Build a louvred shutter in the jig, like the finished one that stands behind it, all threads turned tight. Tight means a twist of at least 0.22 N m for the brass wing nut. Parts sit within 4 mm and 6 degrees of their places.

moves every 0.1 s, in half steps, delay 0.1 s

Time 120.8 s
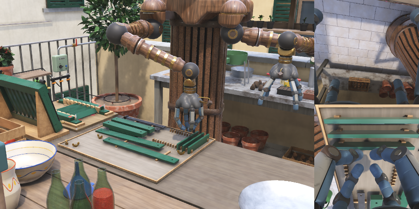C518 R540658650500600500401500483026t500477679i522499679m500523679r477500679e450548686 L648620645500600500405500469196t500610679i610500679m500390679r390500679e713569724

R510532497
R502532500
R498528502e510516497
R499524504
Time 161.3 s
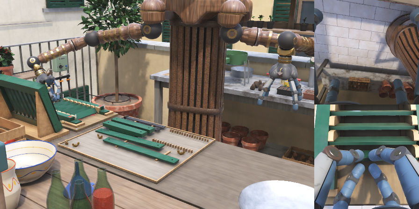C518 R336662779553576462415546474022t500479678i520499677m499521678r479501678e392574837 L647620645500600500405501469196t500610679i610500679m500390679r390500679e713569723

R500468502
R500486502
hold
hold
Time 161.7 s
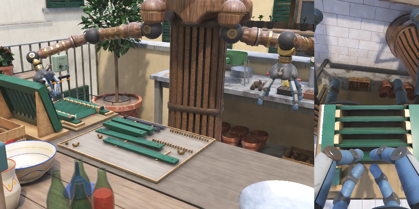C518 R336656780553576463415546474025t500478679i522500678m499523679r478501678e392570838 L647620645500600500405500469196t500610679i610500679m500390679r390500679e713569723

R519496489500496502500t500498500i502500501m501501500r498499501e503488510
R537494475501488506500t500493500i508500501m501507500r492499501e507478519
R563490457501478510500t500487500i513500500m500512500r487500500e510472527
R585488440502472514500t500484500i517500500m500517500r483500500e508468527
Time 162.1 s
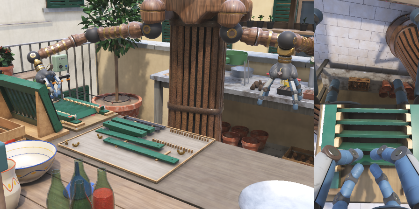C518 R339656777553577465415544470029t500476679i524500679m500524679r476500679e393568840 L647620645501600500405501469196t500610679i610500679m500390679r390500679e713569723

R601488429502466516500t500482500i518500500m500519500r481500500e505462520
R609488424504462516500t500483500i518500500m500518500r482500500e501462508
R612486420504462518500t500489500e493464493
R614488418502462518500e487464480
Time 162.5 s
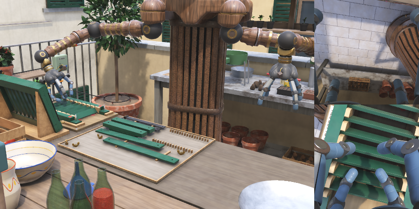C518 R360654762550584481421536451069t500455679i544500679m500544679r456500679e394560845 L647620645500600500405500469196t500610679i610500679m500390679r390500679e713569723

R614488420500462516500e481466466
R614490422500462516500
R612494422500460516500
R612494420498460516500e470482429
